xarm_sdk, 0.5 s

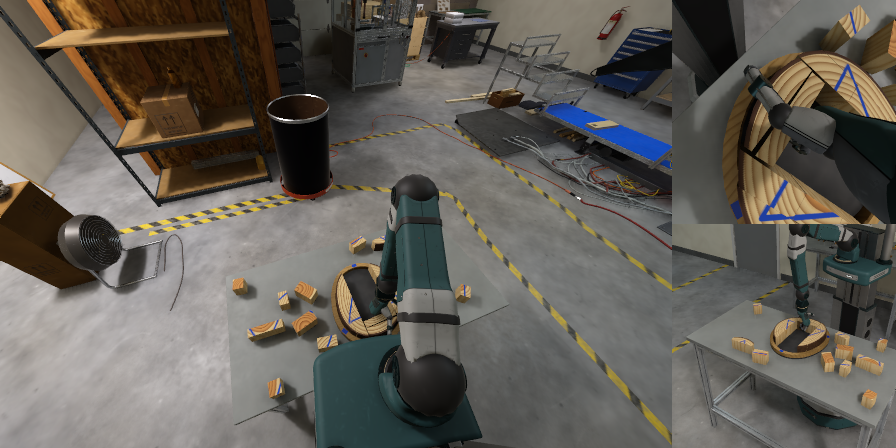R 334 -87 38, 9 -59 -80, -12 79 -60, 0, tips 111 54 54, 22 52 77, 5 52 79. Base. Camera 17 164 976, 65 -8 -76, -12 -99 0
arm.set_servo_cartesian([333.9, -87.4, 38.1, -143.0, 0.1, -171.0])
arm.set_gripper_position(0)
arm.move_thumb(110.7, 54.2, 54.1)
arm.move_index(22.4, 52.2, 76.5)
arm.move_middle(4.9, 52.3, 79.3)
base.move(0.0, 0.0, 0.0)

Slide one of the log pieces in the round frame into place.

arm.set_servo_cartesian([324.8, -89.2, 42.5, -143.0, 0.0, -170.9])
arm.move_thumb(110.7, 54.2, 53.1)
arm.move_index(22.4, 52.9, 76.9)
arm.move_middle(4.9, 53.0, 79.7)
